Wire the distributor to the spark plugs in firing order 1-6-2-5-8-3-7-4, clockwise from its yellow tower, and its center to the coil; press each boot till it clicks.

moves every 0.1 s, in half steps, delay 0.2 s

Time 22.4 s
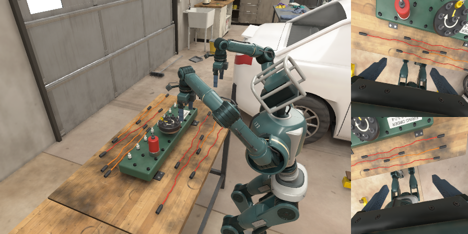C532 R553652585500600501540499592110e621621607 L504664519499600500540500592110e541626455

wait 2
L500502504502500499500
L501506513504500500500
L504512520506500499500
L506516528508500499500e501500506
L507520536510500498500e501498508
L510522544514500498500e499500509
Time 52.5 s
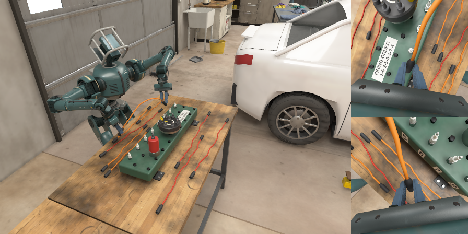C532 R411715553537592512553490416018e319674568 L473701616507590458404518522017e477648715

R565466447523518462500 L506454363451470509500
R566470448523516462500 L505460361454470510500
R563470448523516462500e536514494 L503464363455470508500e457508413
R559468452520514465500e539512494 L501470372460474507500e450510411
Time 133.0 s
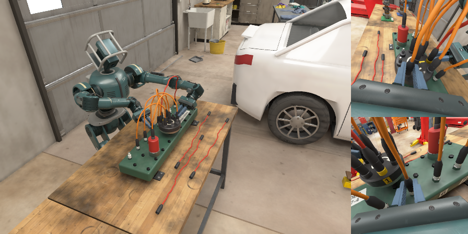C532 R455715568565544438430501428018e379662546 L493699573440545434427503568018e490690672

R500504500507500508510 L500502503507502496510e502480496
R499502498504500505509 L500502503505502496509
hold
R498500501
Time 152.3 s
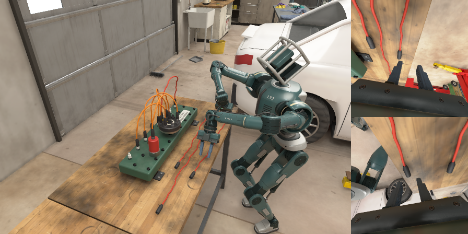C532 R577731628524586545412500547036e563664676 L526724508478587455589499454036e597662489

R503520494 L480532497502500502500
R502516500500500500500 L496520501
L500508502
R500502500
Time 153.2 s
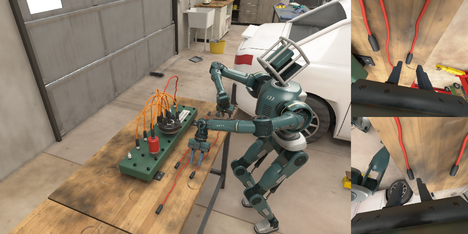C532 R578734626523587544412500547036e562665673 L516734504477587456589500455036e592667493

R509546528 L485544469500502500500
R508548524500498500500 L488546476
R505542515 L491542484
R505530509 L494530491
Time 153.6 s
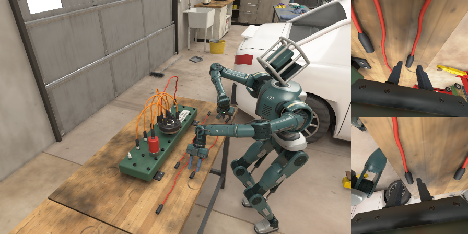C532 R580741631523587545411500545036e562669676 L513741499477587456589500454036e591672493

R503520505 L497522495
R502510502 L498510498
hold
hold
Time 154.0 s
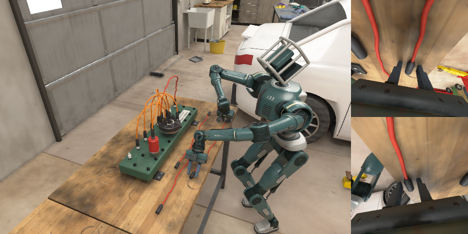C532 R580747632522587545411500545036e562673677 L512747497477587456589500454036e590676493

R500502500500500500464 L500502500500500500464
hold
hold
L502502498
hold
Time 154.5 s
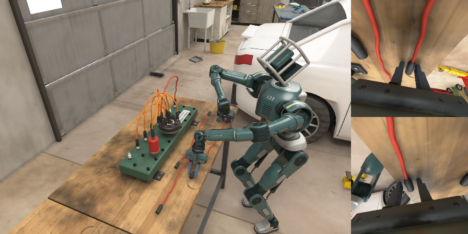C532 R580747632522587545411499545036e562673677 L511747497476587456589500454023e590676493

hold
hold
hold
hold
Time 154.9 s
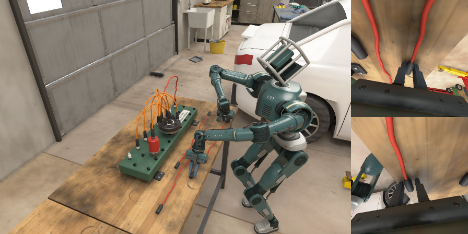C532 R580747633522587545411499545024e562673677 L512747497477587456589500454018e590676493

hold
R502500500498500498500 L500500500
R502488498496500499500 L502486500505498497500
R499470496491500503500e511476516 L502470502509500495500
R495446491486500508500 L505446509513500494500e507474495
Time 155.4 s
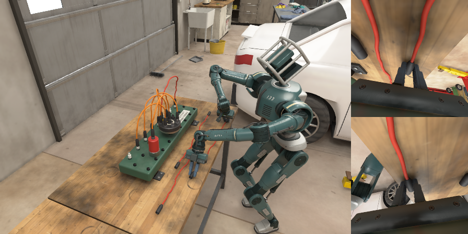C532 R580747632522587545411500545018e562673677 L512747497477587456589500454018e590676493

R492434486482500509500 L507432516516500491500e509468497
R493440484484500507500 L507438517516500491500e506474499
R492456486489500506500 L505456515513500494500e507484497
R495476491 L505478507507500497500e505492497
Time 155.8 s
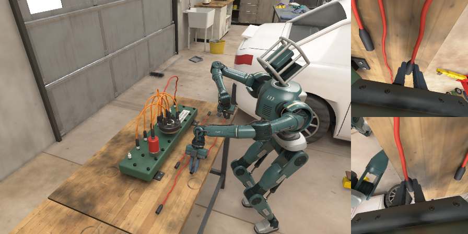C532 R580738631518591536411500545018e565666682 L513737499481591463589500454018e591671492

Le502492500
L500500502
hold
hold
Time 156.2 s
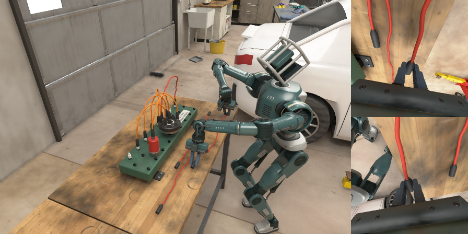C532 R579732629516593532411500545018e567663684 L514731501484594469589500454018e592669492

R489490496495504505500 L500494498508496501500
R477476492490508510500 L499484496516490503500
R457456488484516520500 L497470495527482507500
R444440484479522527500 L497460495537474509500
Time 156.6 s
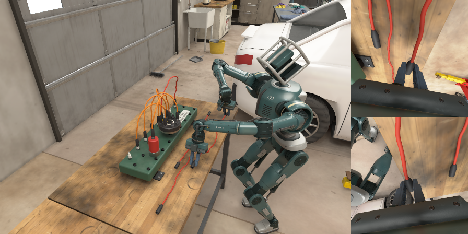C532 R578731629515594531411499546018e567663685 L513731501484594470589501455018e592669492

R436428483476524532500 L495454493545470510500
R434424482475526536500 L493452493549470511500
R438424483473526540500 L491454496549470513500
R443424480470524541500e534476528 L489454504549468511500
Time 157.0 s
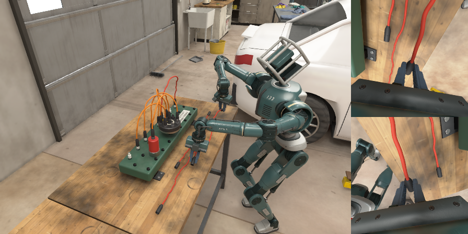C532 R567720626501599516419492558018e573659691 L513723500481598491595515472018e596669487

R445426468472522542500e524472512 L485450526551470509500
R443426453474520544500 L483444550552470507500
R445426433474520546500 L481438576550472505500e500496500
R449426422473518548500 L477432593548474502500e497490508
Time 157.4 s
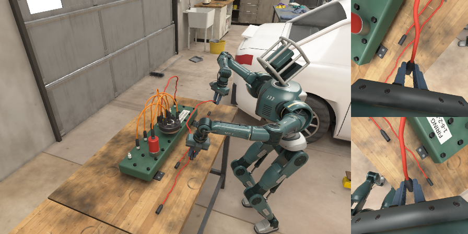C532 R555704621474596498435484574018e579654696 L511713501472594521596528502018e600671483

R456434415478516545500 L474434599544476502500
R462446416482514542500 L473442595538478503500
R463458424488512534500 L475452585530480503500
R458472440491510529500 L478460577526482505500
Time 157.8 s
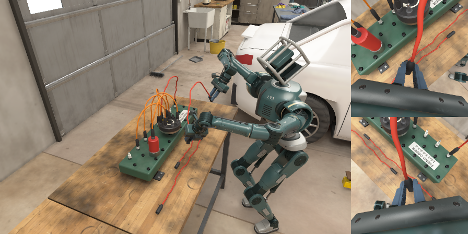C532 R544689606443581488452479585018e577646687 L506700519463581545592525530018e599669484

R433490466488512522500e486496463 L475466571522482504500e490492512
R407508488487512518500 L472472564522482502500e489492516
R384520510485514514500 L469476560522482502500
R374528524484514511500 L467480551520482502500
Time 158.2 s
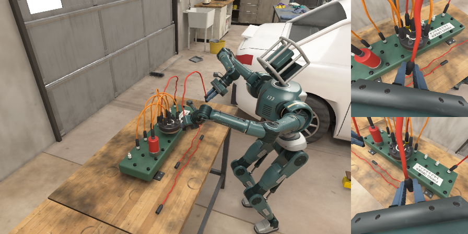C532 R534682593426566488465477591018e574641675 L501691535454570555586519547018e597669486

R370532534484514511500e478548519 L466482545518484501500
R371538540484514509500e481546515 L468484541518486501500
R375538541484512507500e480548509 L471488538518486501500
R379540542485512505500e479550504 L470492533516486501500
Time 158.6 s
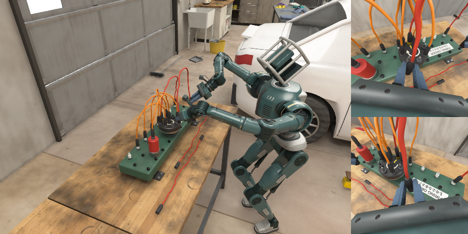C532 R509687597419558488476485596018e569650676 L494686546447561558579512560018e593668491

R391538540487510506500e482542499 L472496530514488500500
R407538534489510504500 L477500526512490500500
R424538529491508505500 L482506519510492500500
R439540524491506503500 L487512516508494499500
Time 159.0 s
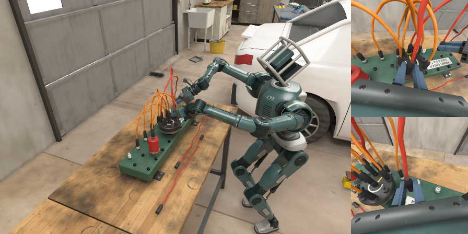C532 R485695604416553490484494599018e565659676 L488684554441554560573504568018e590669495

R458538517493504503500 L490520510506496501500
R478534508 L495524505
R493520503 L500518502
R500508500 L500506500500498500500
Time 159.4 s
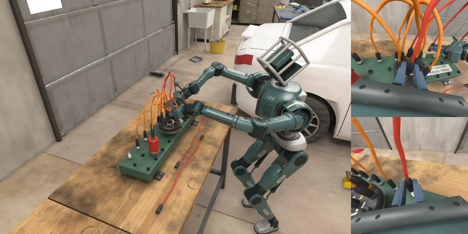C532 R471702609414550491489500599018e562666675 L485687557438550560570500572018e588671497

hold
L500498500500500500500
hold
hold
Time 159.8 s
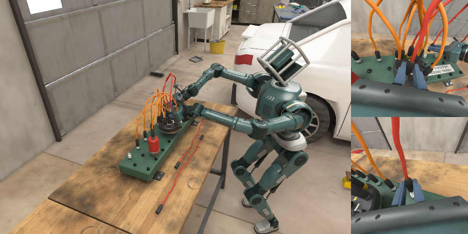C532 R471705609414550491489500599018e562668674 L484689558437550560569500572018e588672497

hold
R498508498 L501508496
R495516495 L499516494
R494520497 L499520496
R498520500 L500518498
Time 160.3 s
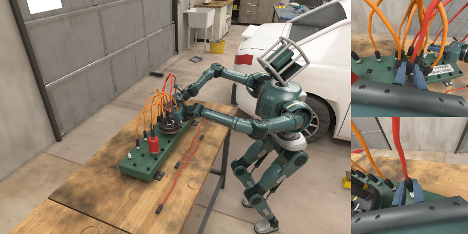C532 R470706609414550491489500599018e562668674 L484689557437550560569500572018e588673497

R502520500e498502498 L502518500
R502520500 L500518500
R500520500 L500522500
R500528500 L500528500e500506498
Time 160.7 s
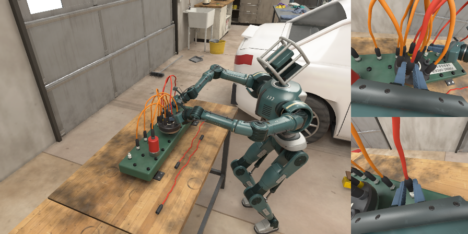C532 R470710609414550491489500599018e561670673 L484693557437550560569500572018e588675496

R500540500 L500542500
R498558500 L500560500
R498566502 L500568500
R498576502 L500578500
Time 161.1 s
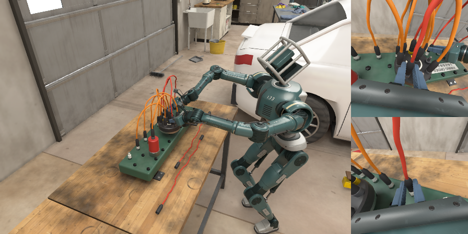C532 R470713609413548490489500599018e560672673 L484697557436548560569501572018e588677495

R498570502 L500572500
hold
hold
R498544502e499492494 L500546500
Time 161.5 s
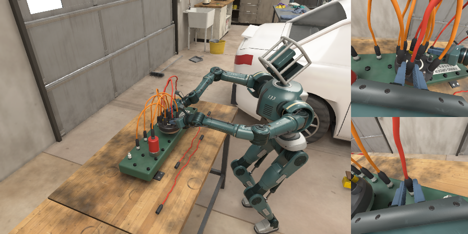C532 R470715609411544490489501599018e560675673 L484698557434543561568502573018e589680494

R498522502e501484496 L500522500
R500510502e502482498 L500512500
R500504502502500490510e500492498 L500504500495502491510
R500502502501502494509 L500502500497500493509
